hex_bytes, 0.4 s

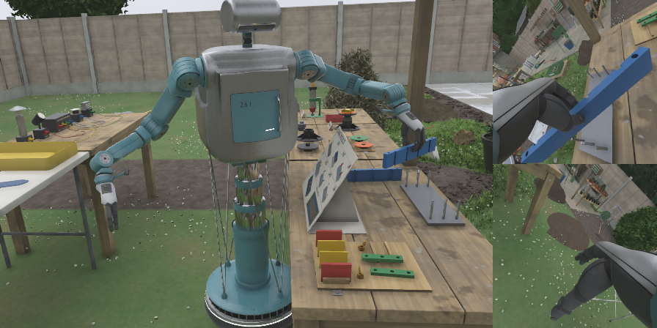R -509 648 1312, 0 100 0, 32 0 -95, 96, tips 15 -12 123, 21 106 124, 4 106 125. L 614 464 1471, 1 100 0, -59 1 81, 9, tips 16 -36 124, 21 -60 125, 5 -61 125. Base. Camera 655, -1 32 95, 100 4 0

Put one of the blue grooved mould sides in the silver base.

8008008008008008000008008008008008008008008008008C46EB82C7FF7F4477FFF800800800800800800800800800800800800
